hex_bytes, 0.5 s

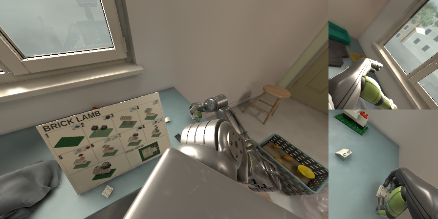R 182 505 456, 0 100 -1, -32 1 95, 16, tips 17 24 107, 17 66 108, 7 43 69, -9 40 61, -21 39 56. L -525 193 -3, -13 12 98, 99 2 13, 96, tips 15 12 123, 21 -106 124, 4 -106 125, -13 -107 122, -28 -104 102. Head -59 44. Camera 1281, 0 69 72, 100 0 0

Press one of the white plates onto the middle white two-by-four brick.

AB9CB26547F9800741FE17FA8127FE8027EF7FF8008017C57FB8067DC7F98007E480080080C800800800000800800800800800800800800800800800800800800800800800
